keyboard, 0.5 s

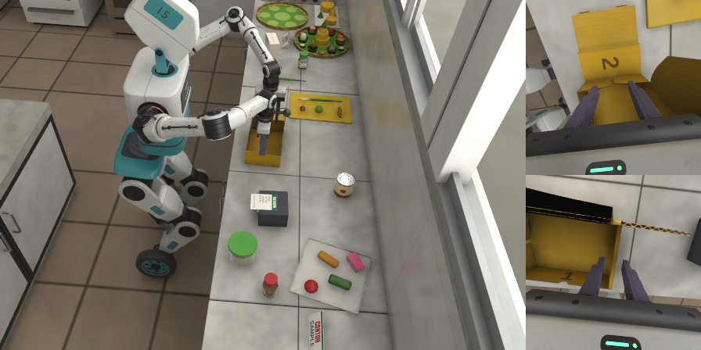R 67 1338 1406, 0 100 0, -11 0 -99, 35. L 93 1354 1623, 1 100 0, 99 -1 -10, 61. Base. Camera 1434, 4 73 68, 100 -5 0

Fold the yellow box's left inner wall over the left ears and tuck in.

R> d1 x35
